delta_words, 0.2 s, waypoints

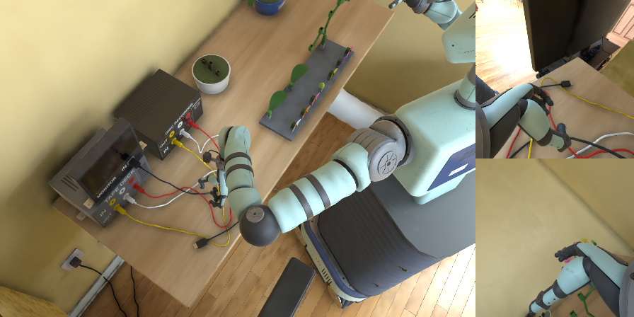R 438 857 991, -92 -12 -37, -35 -19 92, 81, tips 13 -10 103, 18 89 104, 3 90 105. L -97 1102 438, -74 66 -10, -50 -45 74, 24, tips 13 -14 91, 13 -65 91, 6 -37 62. Base. Camera 1182, 0 89 45, 100 0 0

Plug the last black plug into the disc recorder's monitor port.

R right 0 tipaway 0 L right 8 down 13 near 34 tipnear 7 cw 2 tipright 5 open 1t500500500i500499501m500500500 B500500500
